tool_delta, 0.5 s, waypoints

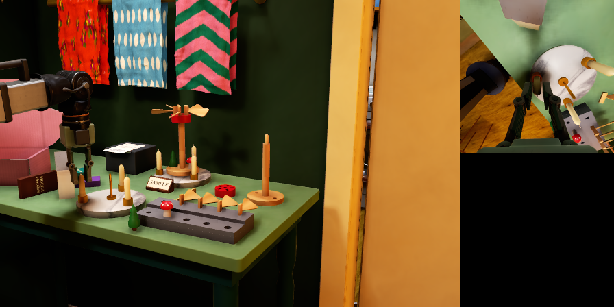R -372 339 1151, 1 100 2, 83 -2 55, 20. Base. Camera 426, 0 24 97, 100 0 0

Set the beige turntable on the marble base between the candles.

R469573434501501506500 B500500500
